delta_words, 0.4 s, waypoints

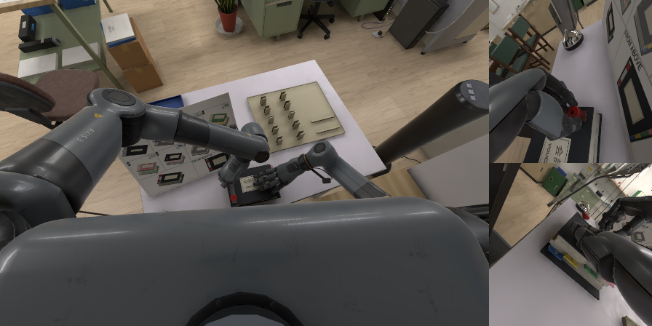R 139 774 229, -24 97 -4, -92 -24 -30, 28, tips 58 103 74, 33 143 96, 6 153 101, -22 145 97. L -55 715 232, 0 100 -1, 67 1 74, 15, tips 18 -33 123, 25 -66 125, 6 -62 124, -13 -42 57. Base. Head -4 68. Camera 1499, 0 93 38, 100 0 0

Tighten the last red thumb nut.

R right 3 down 10 near 4 tipaway 1 ccw 1 tipright 4 close 15t500500500i499497504m497482516r500500500 L left 1 away 2 cw 2 close 15t501474490i498519493m500509496r500500500 B500500500
